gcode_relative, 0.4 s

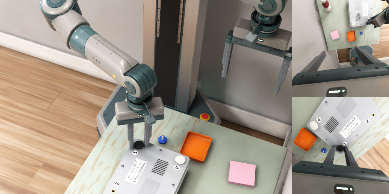R 610 169 73, 0 0 -100, 57 -82 0, 36. L 483 428 331, 0 0 -100, 0 -100 0, 128. Camera 1423 528 1212, -63 -27 -73, -40 91 2

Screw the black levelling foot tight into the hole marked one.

T1 G91 G1 X0.0 Y0.0 Z0.2 A-0.2 B0.3 C47.5 S35.7
